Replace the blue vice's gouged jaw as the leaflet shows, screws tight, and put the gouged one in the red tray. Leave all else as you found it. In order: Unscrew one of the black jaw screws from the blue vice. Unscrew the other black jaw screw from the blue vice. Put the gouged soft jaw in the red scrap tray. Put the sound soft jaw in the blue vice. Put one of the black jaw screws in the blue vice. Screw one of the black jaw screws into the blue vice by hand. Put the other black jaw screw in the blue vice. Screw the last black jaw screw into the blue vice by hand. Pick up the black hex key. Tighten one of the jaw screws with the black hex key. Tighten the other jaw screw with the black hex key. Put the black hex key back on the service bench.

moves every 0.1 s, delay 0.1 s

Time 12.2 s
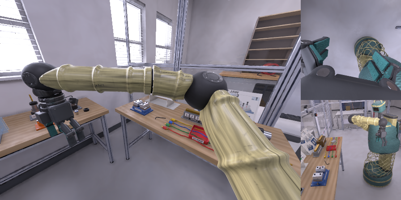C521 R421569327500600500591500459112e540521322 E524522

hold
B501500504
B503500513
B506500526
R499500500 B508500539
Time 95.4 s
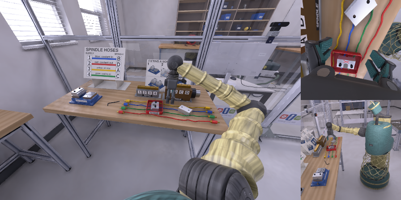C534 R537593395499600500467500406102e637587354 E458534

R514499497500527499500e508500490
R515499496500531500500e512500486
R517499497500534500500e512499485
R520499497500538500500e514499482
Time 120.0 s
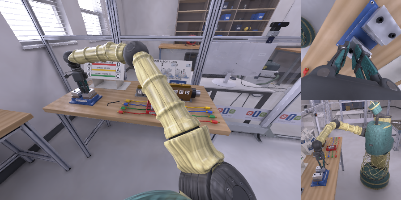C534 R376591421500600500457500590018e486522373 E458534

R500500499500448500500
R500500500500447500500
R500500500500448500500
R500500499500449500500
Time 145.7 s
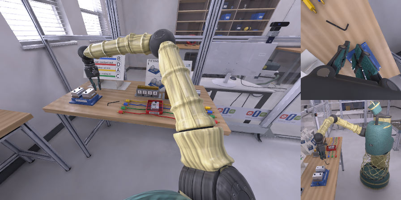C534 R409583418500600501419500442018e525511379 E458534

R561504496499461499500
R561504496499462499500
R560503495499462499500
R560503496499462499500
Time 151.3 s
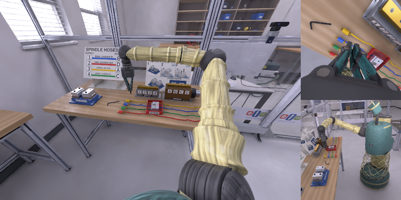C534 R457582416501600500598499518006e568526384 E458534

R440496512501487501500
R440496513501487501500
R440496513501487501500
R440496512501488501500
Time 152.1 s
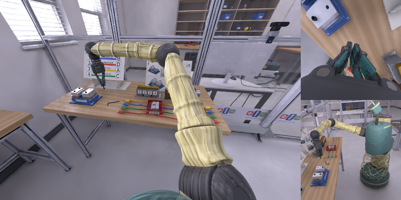C534 R404578428501600499584500554006e511525384 E458534

R446500511502489501500
R456502510502491501500
R468504508501493500500
R481505505501495500500
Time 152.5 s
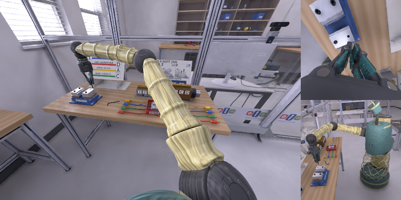C534 R382579432500600499575500567006e487532379 E458534

R491505503501497501500
R498502502501499501500
R500500501
hold
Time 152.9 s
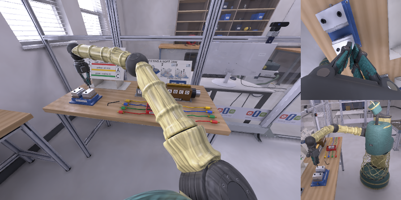C534 R378580433500600500572500569006e485533378 E458534

hold
hold
R500502500
R500504500
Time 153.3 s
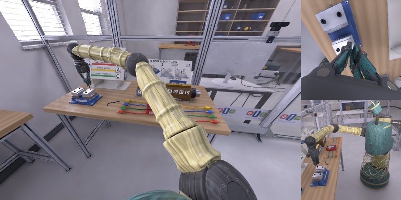C534 R378581433500600500572500569006e485533378 E458534

R500505500
R500505500
R500505499
R500505499
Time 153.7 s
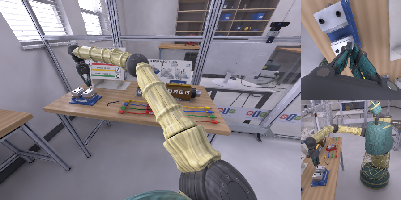C534 R378583433500600500572500569006e485534379 E458534

R500505500
R500505500
R500505500
R500505499
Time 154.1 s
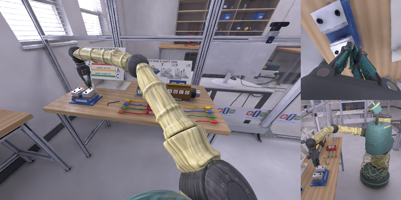C534 R378586433500600500572500569006e485535379 E458534

R500505499
R500506500
R500506500
R500505500
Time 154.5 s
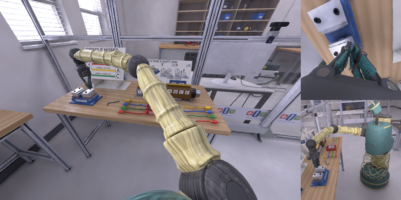C534 R378588433500600500572500569006e486536380 E458534

R500505499
R500505499
R500504500
R500502500
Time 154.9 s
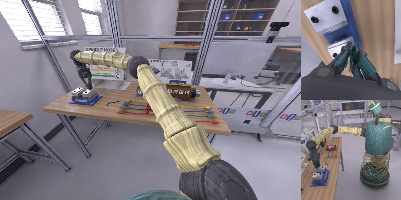C534 R378591433500600501572500569006e486537380 E458534

hold
hold
R500500499500518500500
R500500499500537500500
R500500499500546500500
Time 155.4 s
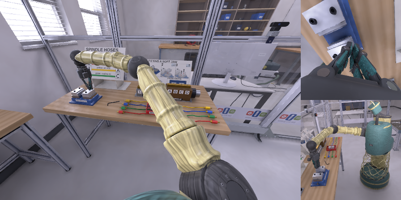C534 R378591433500600500584500554006e486536380 E458534

R500500499500549500500
R500500499500550500500
R500500499500550500500e497492495
R500500499500550500500
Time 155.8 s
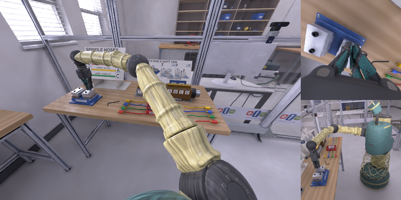C534 R378591433500600500598500482006e485534378 E458534

R500500499500551500500
R500500499500551500500
R500500499500550500500
R500500499500550500500
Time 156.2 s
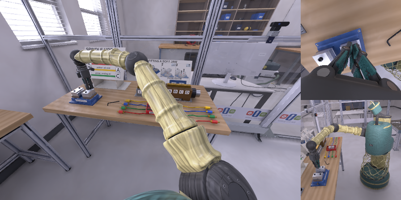C534 R378590433500600500557500418006e484531377 E458534

R500500499500551500500e496490494
R500500499500552500500
R500500499500553500500
R500500499500552500500
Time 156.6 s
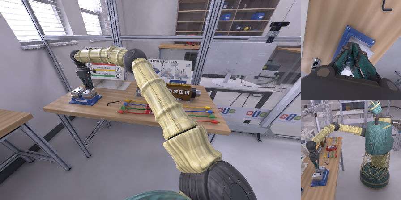C534 R378591433500600500482500402006e483527375 E458534

R500500499500553500500
R500500499500553500500
R500500499500552500500e494490492
R500500499500552500500
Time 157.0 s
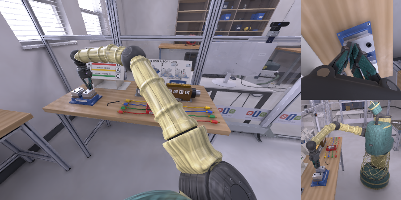C534 R378591433499600499416499446006e481523372 E458534

R500500499500553499500
R500500499500553500500
R500500499500552500500
R500500500500553499500e492492489
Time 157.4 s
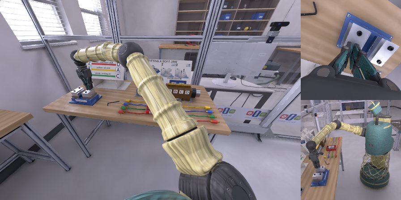C534 R378591433499600500403499523006e479520369 E458534

R500500500500553499500
R500500499500552500500
R500500500500552500500
R500500500500550499500
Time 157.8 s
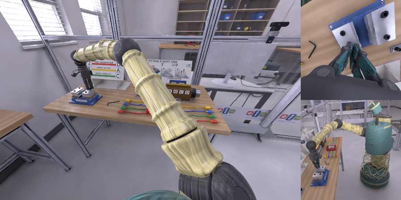C534 R378591433499600500451499587006e476517364 E458534

R500500500500547499500e501502501
R500500499500527500512e508506509
R500500500500492500500e512511514
R500500500500464500500
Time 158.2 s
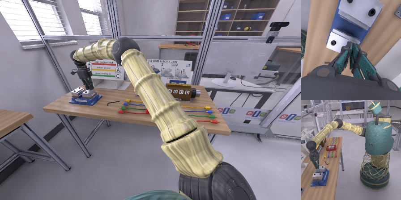C534 R378591433500600500498500600012e478519367 E458534

R500500500500451500500
R500500499500448500500
R500499499500448500500
R500499500500447500500
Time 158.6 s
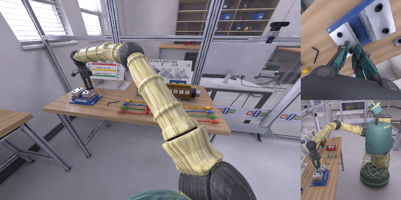C534 R378591433500600500432499573018e481523372 E458534

R500500500500447500500
R500500499500448500500
R500499500500448500500
R500500500500449500500
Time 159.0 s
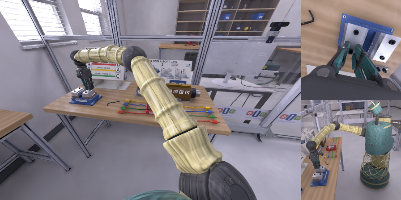C534 R378591433499600500400499501018e483527375 E458534

R500501499500450499500
R500500499500450499500
R500499500500451500500e501505503
R500500500499453500500
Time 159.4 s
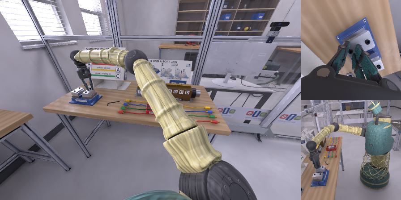C534 R378591433500600500428500430018e484530377 E458534

R500500500499454500500e500502500
R500500500500454500500
R500498499500452500500
R500499499500450500500
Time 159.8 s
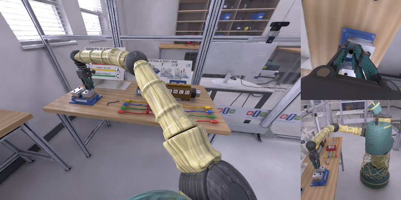C534 R378591433500600500492500400018e484532378 E458534

R499500500500450500500
R499500500500450500500
R500500500500450500500
R500500500500450500500
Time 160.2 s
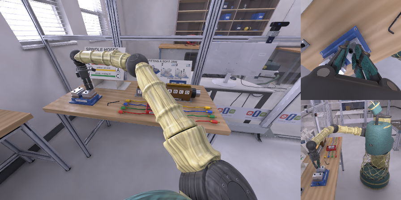C534 R378591433500600500564500423018e485535379 E458534

R500499499500449500500
R500500499500450500500
R500500499500450500500
R500500500500450499500e499503501
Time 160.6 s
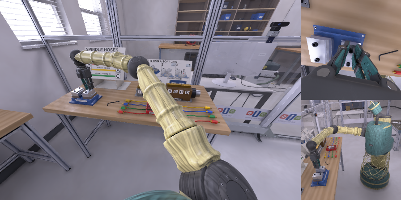C534 R378591433500600500600500490018e487538381 E458534

R499499499500450499500
R499499499500453500500e502508503
R500500500500464500482
R501501500500497500500
